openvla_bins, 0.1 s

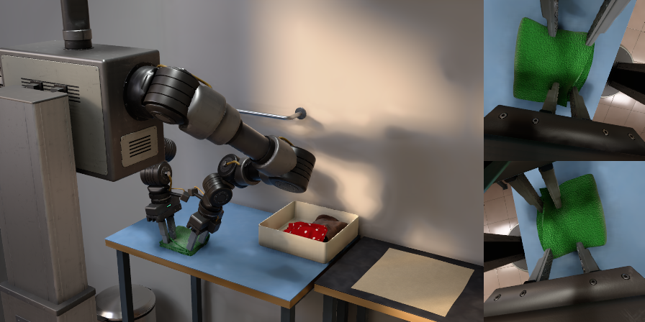R -138 247 1807, -33 80 51, 56 -27 79, 46. L -224 236 1851, 16 95 27, -55 31 -77, 22. Base. Camera 1640, -1 -95 -32

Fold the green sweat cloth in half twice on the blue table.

128 128 128 128 128 128 107 128 128 127 126 128 129 69 128 128 128
